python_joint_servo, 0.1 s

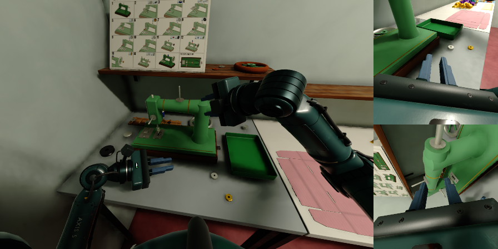R joints 66 29 -45 128 45 -87 -49, 476 -33 1064, 72 48 -50, -41 -29 -86, 37. L joints -6 11 4 132 -108 75 -59, 381 88 882, 43 -86 -26, -90 -38 -22, 18. Torso joints 310. Base. Head 4 36. Camera 117 6 1253, 80 6 -59, 7 -100 0
right.servo_j([1.147, 0.510, -0.784, 2.231, 0.791, -1.512, -0.863])
right.gripper.move(0.037)
left.servo_j([-0.112, 0.189, 0.062, 2.301, -1.891, 1.301, -1.029])
left.gripper.move(0.018)
torso.move(0.310)
base.move(0.000, 0.000, 0.000)
head.move(0.072, 0.633)

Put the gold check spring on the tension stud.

right.servo_j([1.147, 0.509, -0.785, 2.230, 0.791, -1.513, -0.863])
left.servo_j([-0.112, 0.189, 0.063, 2.301, -1.891, 1.301, -1.029])
base.move(-0.001, -0.025, -0.114)
